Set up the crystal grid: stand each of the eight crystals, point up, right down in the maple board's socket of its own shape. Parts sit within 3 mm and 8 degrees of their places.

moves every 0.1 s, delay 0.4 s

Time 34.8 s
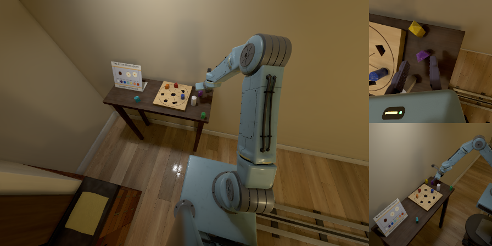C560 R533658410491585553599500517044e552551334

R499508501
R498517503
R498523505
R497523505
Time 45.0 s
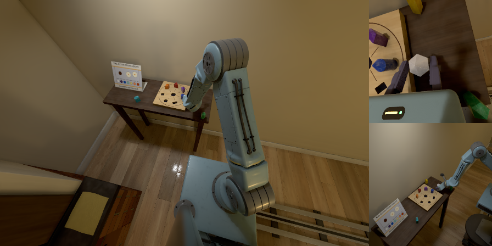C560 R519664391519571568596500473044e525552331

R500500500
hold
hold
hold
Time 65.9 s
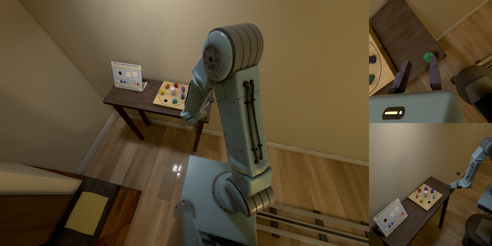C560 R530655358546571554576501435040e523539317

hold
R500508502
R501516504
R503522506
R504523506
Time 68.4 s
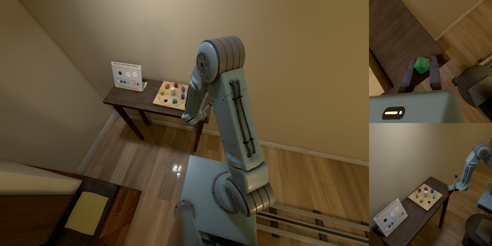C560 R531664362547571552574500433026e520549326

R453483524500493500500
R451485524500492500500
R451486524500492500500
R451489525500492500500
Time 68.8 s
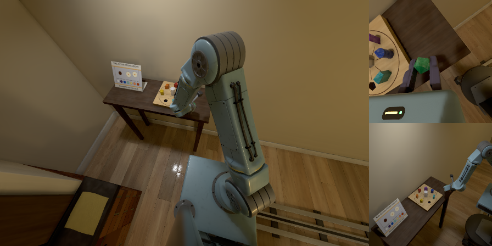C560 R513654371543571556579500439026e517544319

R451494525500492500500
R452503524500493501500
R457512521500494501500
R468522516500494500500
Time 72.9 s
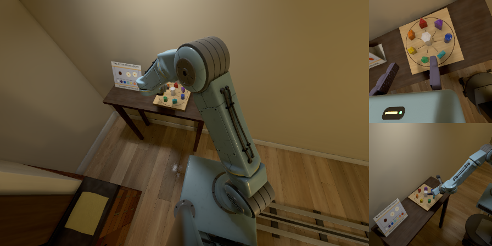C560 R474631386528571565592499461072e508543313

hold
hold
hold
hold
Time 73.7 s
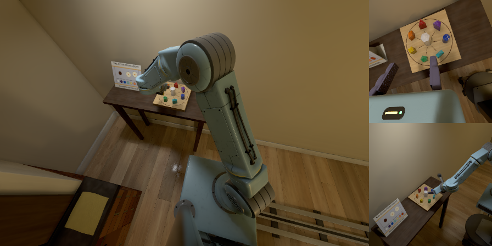C560 R475629385528571565592499461072e509541312

hold
hold
hold
hold
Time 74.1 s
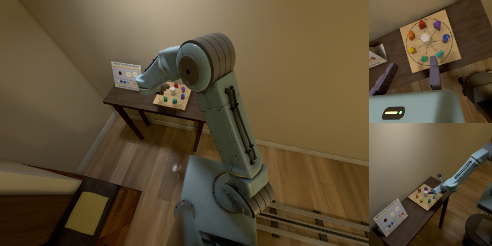C560 R475629385528571565592499461072e509541312

done
